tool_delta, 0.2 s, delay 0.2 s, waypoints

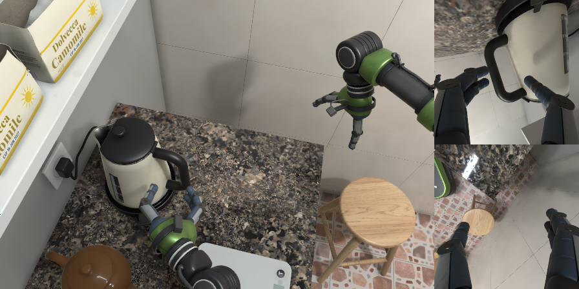R 344 798 588, -10 98 16, -52 -19 84, 126, tips 0 -75 146, 12 74 147, -12 74 147. L -78 728 341, -11 35 93, -95 -32 1, 60, tips 0 39 146, 12 -38 146, -12 -38 147. Camera 869, 2 84 54, 100 -3 0

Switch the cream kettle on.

R500500500501500500500 L507516497488527492501t500500500i500500500m500500500
